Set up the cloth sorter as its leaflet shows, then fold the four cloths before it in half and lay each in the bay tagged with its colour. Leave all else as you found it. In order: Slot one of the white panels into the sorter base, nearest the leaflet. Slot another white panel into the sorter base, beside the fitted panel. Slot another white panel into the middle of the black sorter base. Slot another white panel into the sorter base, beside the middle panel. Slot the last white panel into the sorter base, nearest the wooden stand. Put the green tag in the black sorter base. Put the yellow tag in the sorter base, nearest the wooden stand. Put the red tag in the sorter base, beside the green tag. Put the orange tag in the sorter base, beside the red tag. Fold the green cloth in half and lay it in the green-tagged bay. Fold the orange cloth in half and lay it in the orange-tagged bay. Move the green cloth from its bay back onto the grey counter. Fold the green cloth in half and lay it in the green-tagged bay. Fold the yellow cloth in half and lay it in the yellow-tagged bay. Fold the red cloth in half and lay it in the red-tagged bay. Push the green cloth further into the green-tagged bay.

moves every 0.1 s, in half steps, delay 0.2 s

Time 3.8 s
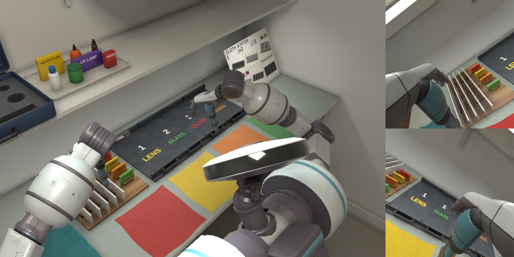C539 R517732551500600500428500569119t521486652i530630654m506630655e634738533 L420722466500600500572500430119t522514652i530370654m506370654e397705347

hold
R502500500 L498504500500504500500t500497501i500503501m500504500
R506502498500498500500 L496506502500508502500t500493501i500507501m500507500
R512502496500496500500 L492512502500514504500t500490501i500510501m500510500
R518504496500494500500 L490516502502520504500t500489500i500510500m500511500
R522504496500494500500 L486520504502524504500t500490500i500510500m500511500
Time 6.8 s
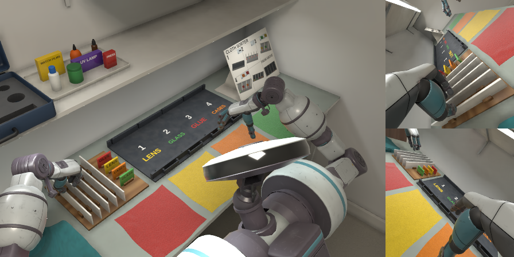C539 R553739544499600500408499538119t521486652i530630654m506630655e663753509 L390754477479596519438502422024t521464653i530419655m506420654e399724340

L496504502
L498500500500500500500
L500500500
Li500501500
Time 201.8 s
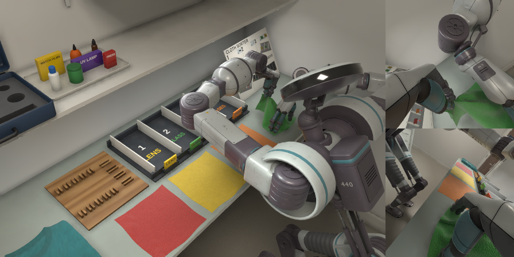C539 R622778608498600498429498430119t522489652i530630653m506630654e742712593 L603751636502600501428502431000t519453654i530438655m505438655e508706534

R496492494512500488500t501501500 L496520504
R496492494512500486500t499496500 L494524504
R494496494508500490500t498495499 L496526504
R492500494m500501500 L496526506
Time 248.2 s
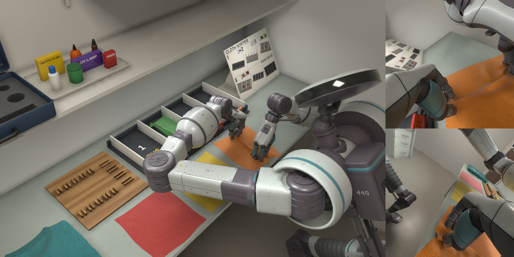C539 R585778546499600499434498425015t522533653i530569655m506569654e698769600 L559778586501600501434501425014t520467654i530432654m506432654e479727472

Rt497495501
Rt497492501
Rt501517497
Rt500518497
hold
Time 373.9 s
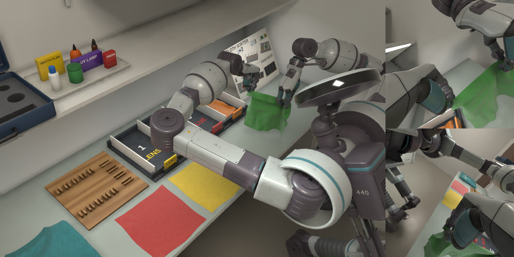C539 R608725574500600500434500425000t521540652i530557653m506555652e729704605 L573725606515598516435522427000t518448651i530436654m506439654e484692486

R494500494 L494500494
R486500486 L486502486
R478500476 L476502476
R470502470 L470502470
R464502462 L464500462e476502454
R458502456 L460500456
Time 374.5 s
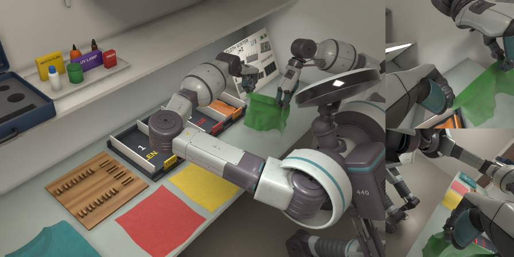C539 R606725572500600500434500425000t521540652i530557653m506555652e725705607 L570726603514598516435522427000t518448651i530436654m506439654e482693483

R456500454 L456500454
R456500454 L454502454498500502500
R456502454e436504530 L454502456e480506446
R458502452 L456500456e480502444
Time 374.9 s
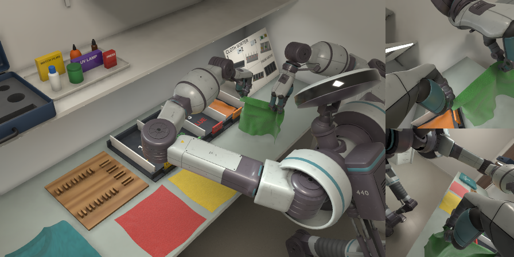C539 R598725563500600500434500425000t521540652i530557653m506555652e714708614 L562726594514598517435522427000t518448651i530436654m506439654e477694472

R458502452 L458502454e482508446
R456502454 L458502454e482506442
R456502454 L456504454
R456500454 L456500454
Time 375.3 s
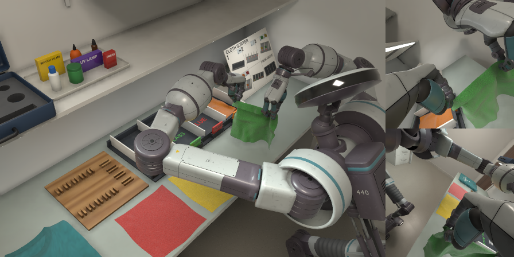C539 R589725553500600500434500425000t521540652i530557653m506555652e699709619 L553726584514598516435521427000t518448651i530436654m506439654e473696461

R458502454 L456502454498500500500
R458502454 L456500454
R458502452 L456502456e492504446
R460506456 L460508458498500502500
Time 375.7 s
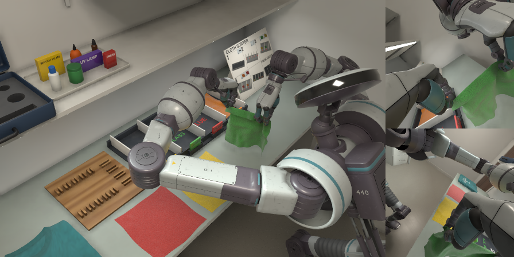C539 R580726543500600500434500425000t521540652i530557653m506555652e682710623 L544726574514598516435521427000t518448651i530436654m506439654e470698448

R476522474 L476522476496500504500
R496540496e506516498 L496542496494500504500
R516550518e544520494 L516550518492500504500
R526550530e566522492 L528548530494500506500
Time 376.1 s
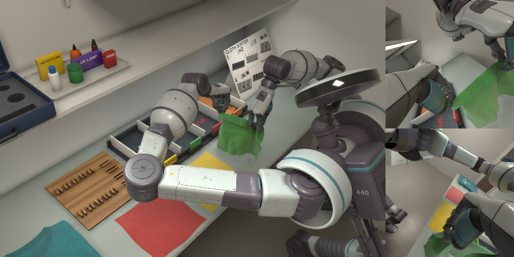C539 R572728534501600500434501425000t521540652i530557653m506555652e668711625 L536728565512598515435520427000t518448651i530436654m506439654e469700438

R532546532 L532544536496500506500
R532544532 L534542534496500504500
R532542534 L532542532e510502548
R532542534 L532542534498500504500
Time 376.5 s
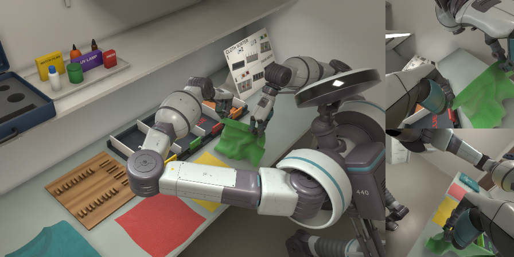C539 R576738539500600500434500425000t521540652i530557653m506555652e679715623 L541739571509599510434514426000t518448651i530436654m506439654e470702446

R534542534 L532540536498500504500
R534542536 L534540536498500504500
R532540536 L532542534498500504500
R532540534 L532542534498500502500
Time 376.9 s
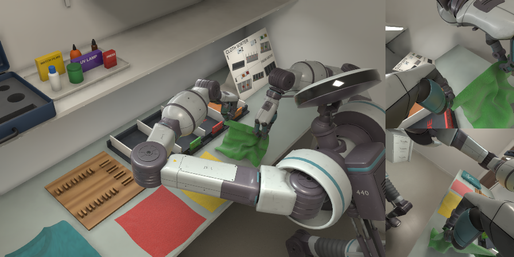C539 R583747546500600500434500425000t521540652i530557653m506555652e695718620 L547748578507599508434511426000t518447651i530436654m506439654e472703457

R532542534 L534542536498500502500e516508548
R532542534 L534540536498500504500
R534540536 L534540536496500504500
R534540536 L534542534
